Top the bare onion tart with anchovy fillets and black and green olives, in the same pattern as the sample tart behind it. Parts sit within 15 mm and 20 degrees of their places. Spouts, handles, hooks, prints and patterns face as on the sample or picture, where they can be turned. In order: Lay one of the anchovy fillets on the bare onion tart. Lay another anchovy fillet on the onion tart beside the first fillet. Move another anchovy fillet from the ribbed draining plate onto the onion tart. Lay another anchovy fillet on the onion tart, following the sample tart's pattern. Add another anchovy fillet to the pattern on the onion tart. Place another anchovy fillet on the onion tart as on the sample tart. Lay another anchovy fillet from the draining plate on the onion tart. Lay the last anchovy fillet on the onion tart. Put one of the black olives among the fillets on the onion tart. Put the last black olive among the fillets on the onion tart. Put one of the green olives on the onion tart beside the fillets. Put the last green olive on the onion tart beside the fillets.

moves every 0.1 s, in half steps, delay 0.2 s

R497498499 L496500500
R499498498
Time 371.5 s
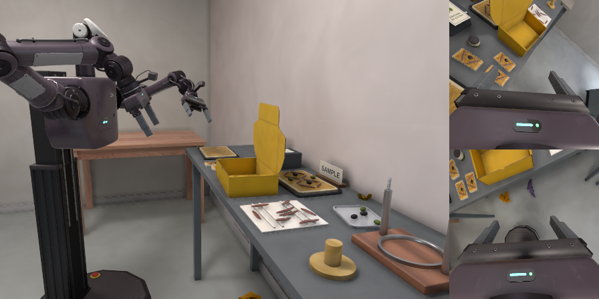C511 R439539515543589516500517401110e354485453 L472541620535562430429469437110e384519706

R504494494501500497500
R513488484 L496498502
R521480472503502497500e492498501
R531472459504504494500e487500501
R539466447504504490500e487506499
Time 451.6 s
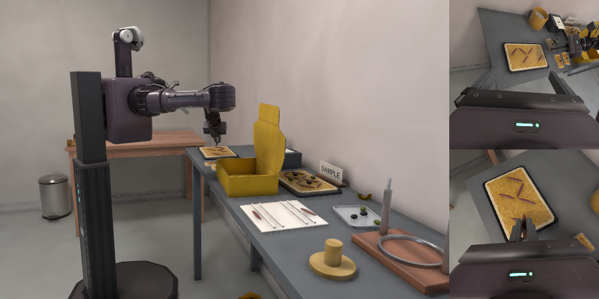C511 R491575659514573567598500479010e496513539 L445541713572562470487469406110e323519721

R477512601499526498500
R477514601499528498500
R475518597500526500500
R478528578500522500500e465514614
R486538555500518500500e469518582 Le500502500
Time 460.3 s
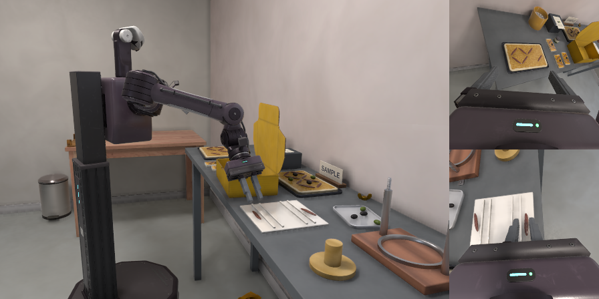C511 R520585470528575440405513471021e434505491 L445541713572562470487469406110e323519721

hold
R494504496500502504500
R492512490497502510500
R489522485496504512500
R487530484495504513500
R490528487496502510500
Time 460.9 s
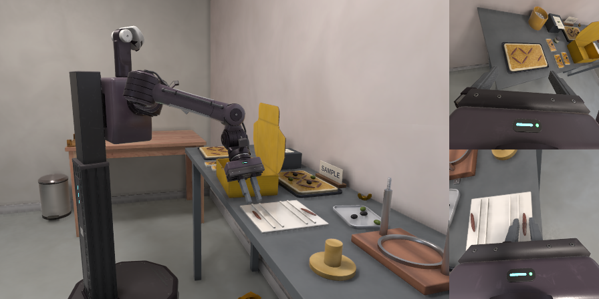C511 R519586469525575439405509471021e436505491 L445541713572562470487469406110e323519721

R492522492499502507500
R495514498
R498508501
R498504501
hold
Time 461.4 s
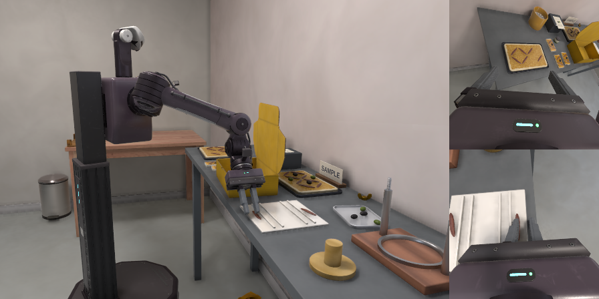C511 R517593466517575436404500474021e442506492 L445541713572562470487469406110e323519721

hold
R498502501
R498500501
hold
R496500500
R490500497
R486500497
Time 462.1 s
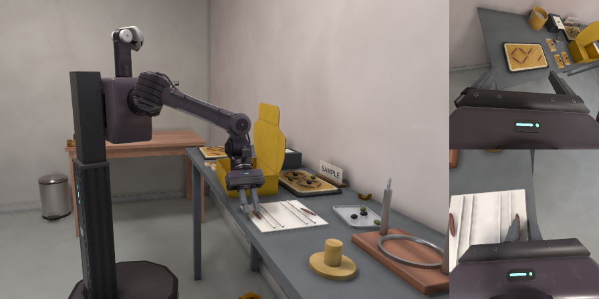C511 R517593466517575436403500474021e442506492 L445541713572562470487469406110e323519721

R483500496
R485500495
R490498497
R496494500e495508498
R502480504
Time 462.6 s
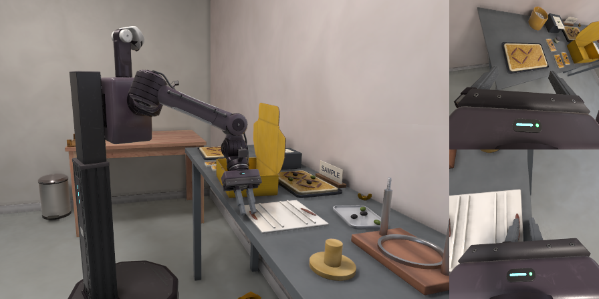C511 R514593465518575436404500474021e439505492 L445541713572562470487469406110e322519721

R506466508
R508466514e510488504
R509472518e518480508
R509482516e520486507
R507488512e515492505
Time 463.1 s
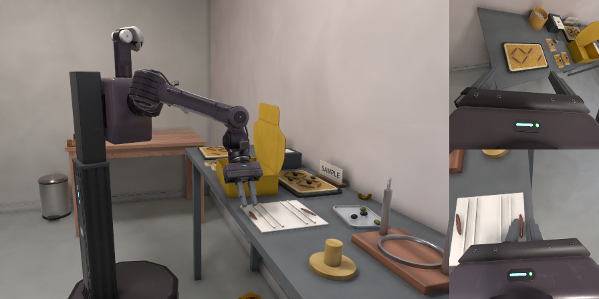C511 R516587468517575436404500474021e439504492 L445541713572562470487469406110e323520721

R504494505e510492504
R501496502e506490504
hold
hold
hold
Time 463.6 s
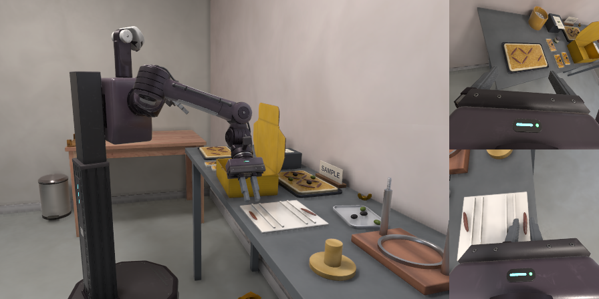C511 R518585470517575437404500474021e442501493 L445541713572562470487469406110e323520721

R500514489500502500500
R503530481
R502536484500502500500
R501534491
R500524496
R497512499
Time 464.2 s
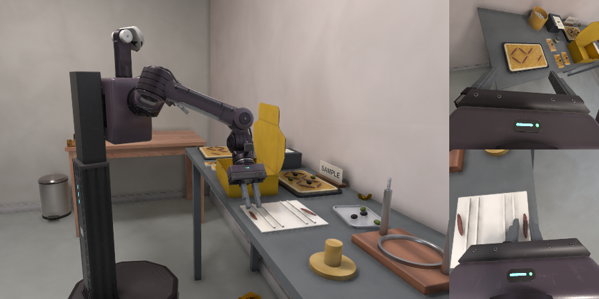C511 R518590467516575436403500475021e445502494 L445541713572562470487469406110e323520721

R496504502
hold
hold
R497498499500500500488
hold
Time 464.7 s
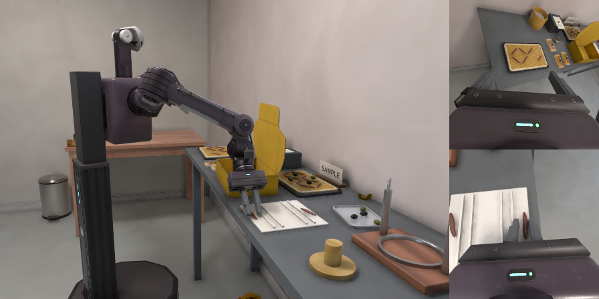C511 R519594467516575436403500475021e446503494 L445541713572562470487469406110e323520721

hold
R498498501
hold
hold
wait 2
R497484499
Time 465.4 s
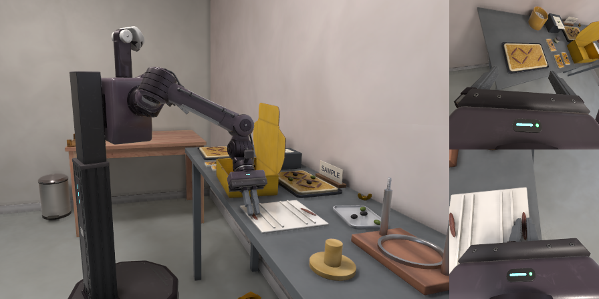C511 R519594467516575436403500475010e446503494 L445541713572562470487469406110e323520721

R498466501
R499448513500492500500
R501438528500484500500
R501438545502476499500e459486495
R503448559503466501500e455490495
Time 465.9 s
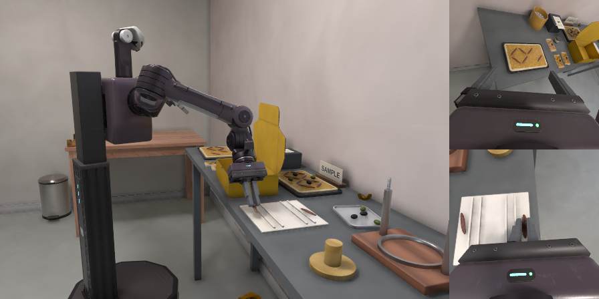C511 R519586469519575437404500471010e443501494 L445541713572562470487469406110e323520721

R505460565503462501500
R507470564503462501500
R505476565503462501500
R506478567503462503500
R504478568503464503500
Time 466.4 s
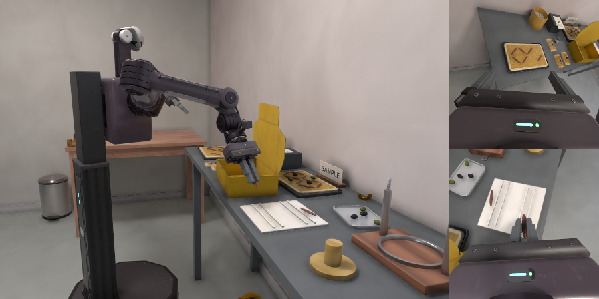C511 R521574486537577448419500441010e432497493 L445541713572562470487469406110e323520721

R504480568503464501500
R504482568503462501500e478506498
R503482566503462501500e480510498
R504484568503462501500e488510498
R503484570501462502500
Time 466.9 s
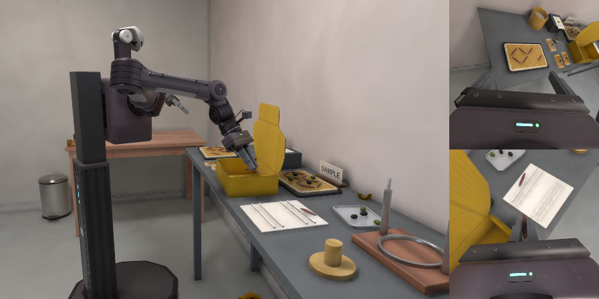C511 R522569505551579466445500416010e424496493 L445541713572562470487469406110e323520721

R503486570501462502500
R503488570501464502500
R502488573501464502500
R500490574501462502500
R501490575501462502500
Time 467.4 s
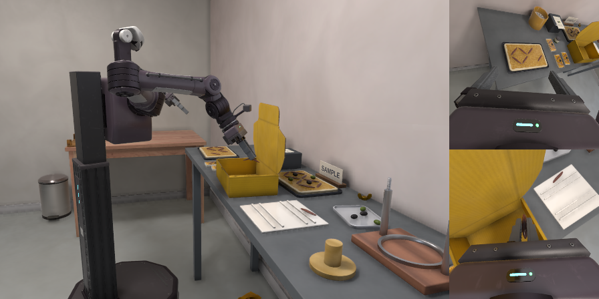C511 R524565525559580486478500402010e422498492 L445541713572562470487469406110e323519721

R499490576501462502500e522516495
R499492576501462502500
R498494579501462502500
R497496581501462502500
R495498582501464502500
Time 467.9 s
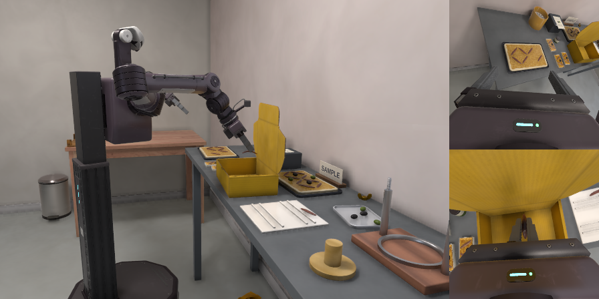C511 R524563546558581508515500401010e427501491 L445541713572562470487469406110e323519721

R494498585500464500500
R493498589502462499500
R491500593502462499500
R489504595500462500500
R487506600500462500500
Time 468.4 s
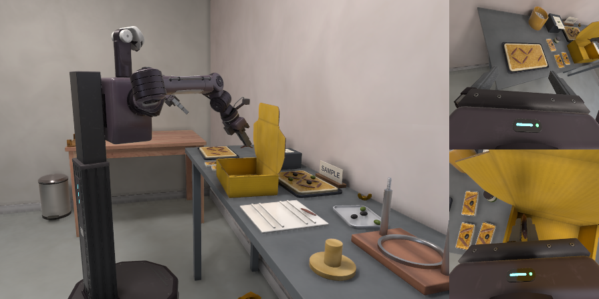C511 R523562571550581529549500413010e440503492 L445541713572562470487469406110e323519721

R483506606500464500500
R480508608500466500500
R477512607502470499500
R474512606502474499500
R472514605502476499500
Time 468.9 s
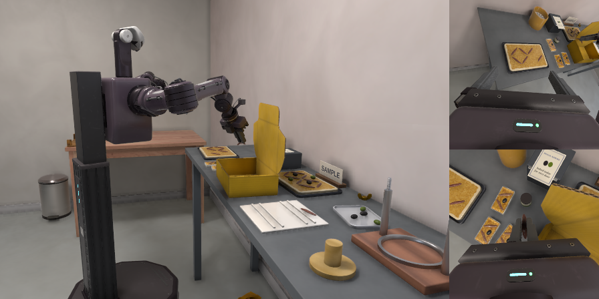C511 R519565600538582544576500435010e463512499 L445541713572562470487469406110e323519721

R469514604504478498500e575552577
R466516601502482499500e568546582
R463516600501488497500e563544591
R461518598503492497500e553542597
R456520598504494498500e544534596
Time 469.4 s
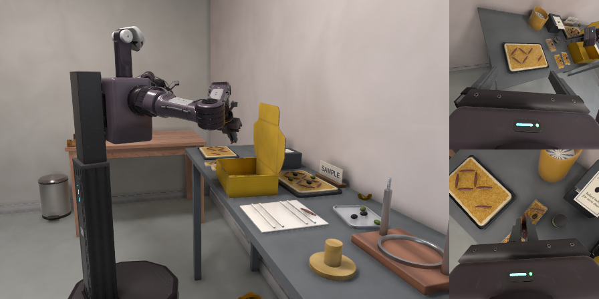C511 R510569629528581552588500452010e485526519 L445541713572562470487469406110e323519721

R453520597504498498500e539516599
R450518594504504498500e534508603
R449520590504506498500e526500606
R448524589506510498500e518496607
R450528583506512498500e509492607
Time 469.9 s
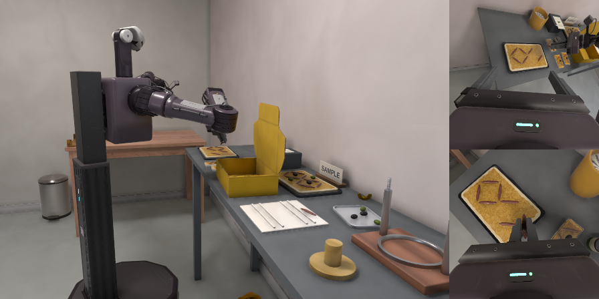C511 R498575657529579554588500453010e497533546 L445541713572562470487469406110e322519721

R458538567504510498500e501502586
R470546547502506499500
R483544522502504499500
R493536505
R497526499
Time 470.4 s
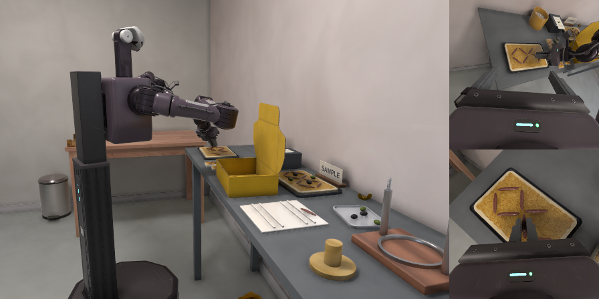C511 R487586676535577554584500446010e499534572 L445541714572562470487469406110e323519721

R499516498500500500511
hold
hold
hold
hold
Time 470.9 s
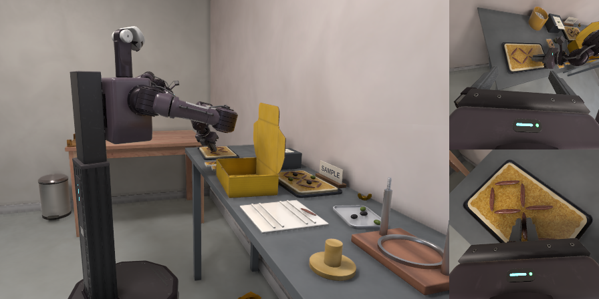C511 R487591677535577554584500445010e498537573 L445541713572562470487469406110e323519721

hold
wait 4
R500500494
hold
hold
R499498498
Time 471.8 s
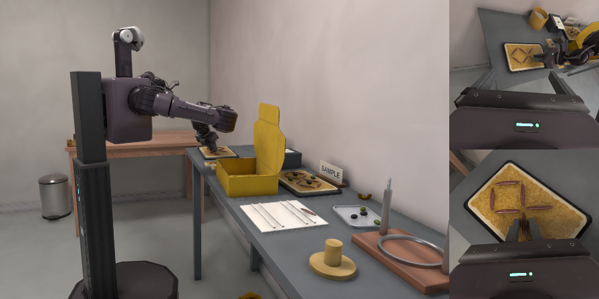C511 R487591676535577554584500445021e498537572 L445541713572562470487469406110e323519721

hold
R499496498
R501486497
R500472496
R503456492500498500500
R507442491500496500500
R513440488500494500500
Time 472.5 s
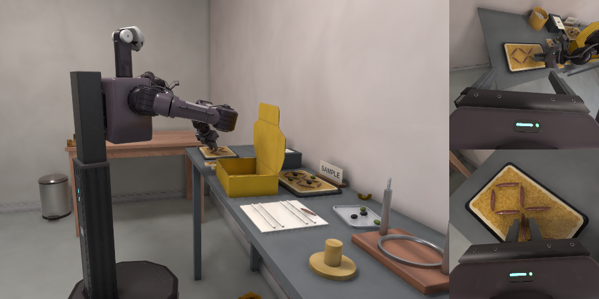C511 R487589676535577554584500445021e498536572 L445541713572562470487469406110e323519721

R515448485500494500500e508464482
R514462486500496500500e508464482
R509474490e507472486
R504488494500498500500e503486492
hold
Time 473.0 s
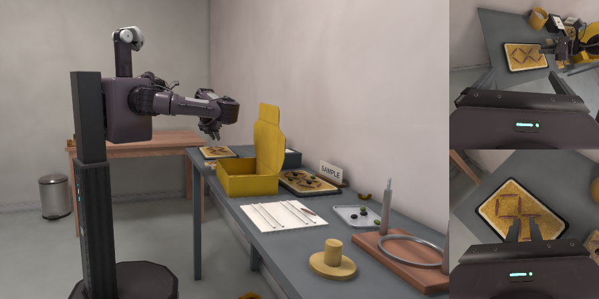C511 R490575673533577555586500449021e500527569 L445541713572562470487469406110e322519721

hold
hold
B498497503
B494487510
R500498494 B487474521
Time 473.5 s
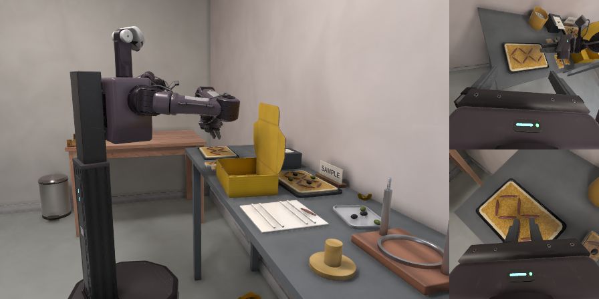C511 R491573673532577556587500450021e501525568 L445541713572562470487469406110e322519721

B482462531
B478453537
B476449540
B476450540
B479455536
